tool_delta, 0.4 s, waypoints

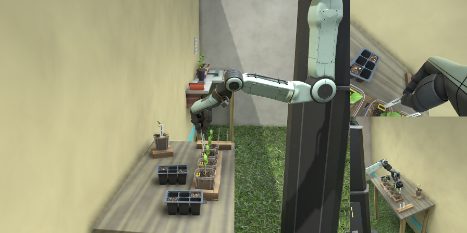R 97 443 1352, 1 98 22, -94 -6 32, 0, tips 20 47 149, 23 64 151, 8 53 85, -14 49 76. Base. Camera 633, -1 27 96, 100 3 0

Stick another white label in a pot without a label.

R507497534500500500500t501504499i501496499m500500500r500500501 B500500500
